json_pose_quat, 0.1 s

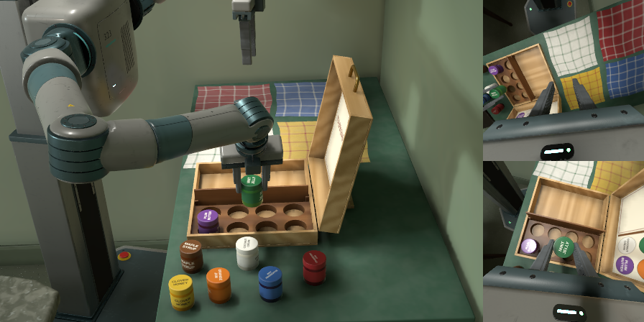R 524 -248 936, -13 43 -89, 95 31 0, 48. L 448 89 1108, 0 -1 -100, -5 100 -1, 47. Base. Camera 829 -1424 1751, -23 82 -52, 97 23 -5
{"right": {"position": [0.524, -0.248, 0.936], "rotation": [0.186, -0.572, -0.787, -0.138], "gripper": 0.048}, "left": {"position": [0.448, 0.089, 1.108], "rotation": [0.000, -0.023, 1.000, -0.003], "gripper": 0.047}, "base": [0.000, 0.000, 0.000]}

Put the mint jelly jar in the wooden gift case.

{"right": {"position": [0.484, -0.218, 0.932], "rotation": [0.190, -0.571, -0.786, -0.139], "gripper": 0.042}, "left": {"position": [0.448, 0.089, 1.109], "rotation": [0.001, -0.023, 1.000, -0.003]}}
